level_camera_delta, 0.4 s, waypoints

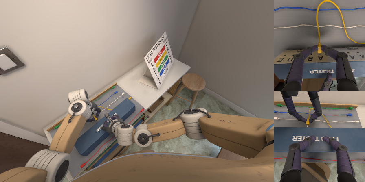R -163 626 240, -50 70 51, 71 0 70, 20, tips 0 -19 146, 0 18 147. L -261 656 270, 0 100 -1, 70 0 71, 5, tips 0 12 145, 0 -10 145. Base. Camera 737, 0 81 59, 100 0 0

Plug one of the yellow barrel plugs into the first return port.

R500511499500500500501t500500499i500500500 L508517494501499500495t500477487i500534479 B500500500
